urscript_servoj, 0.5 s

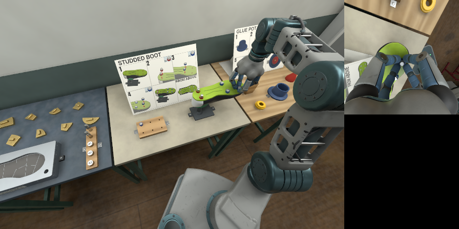R joints 19 -44 16 88 1 75 -174, 578 105 988, 0 0 -100, -96 -29 0, 16, tips 0 -16 158, 18 0 158, 0 19 158, -18 0 158. Torso joints 535. Base. Head 25 57. Camera 3 193 1493, 49 23 -84, 43 -90 0
servoj([0.3386, -0.7629, 0.2858, 1.5417, 0.0198, 1.3133, -3.0309])
rq_move(230)
set_thumb([0.000, -0.016, 0.158])
set_index([0.018, 0.000, 0.158])
set_middle([0.000, 0.019, 0.158])
set_ring([-0.018, 0.000, 0.158])
set_torso([0.535])
set_base([0.000, 0.000, 0.0000])
set_head([0.4415, 1.0028])

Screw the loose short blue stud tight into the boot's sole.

servoj([0.2984, -0.7025, 0.2683, 1.5682, -0.0008, 1.3053, -2.6266])
rq_move(254)
set_thumb([0.000, -0.005, 0.151])
set_index([-0.002, 0.000, 0.147])
set_middle([0.000, -0.002, 0.147])
set_ring([0.001, 0.000, 0.147])
